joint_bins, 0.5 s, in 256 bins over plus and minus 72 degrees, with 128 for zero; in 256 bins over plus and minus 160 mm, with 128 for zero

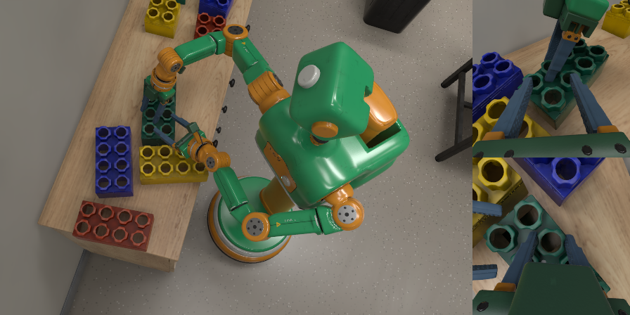R joints -37 62 42 114 74 -79 -11, 312 -370 83, 36 10 -93, 26 -97 0, 42. L joints 60 -17 -96 77 -154 31 42, 292 -302 119, 21 -86 -46, -97 -25 2, 56. Torso joints 791. Camera 517 141 1285, -28 -21 -94, -85 51 14

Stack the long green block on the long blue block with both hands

128 128 128 128 128 128 128 104 123 127 127 123 123 126 128 179 128
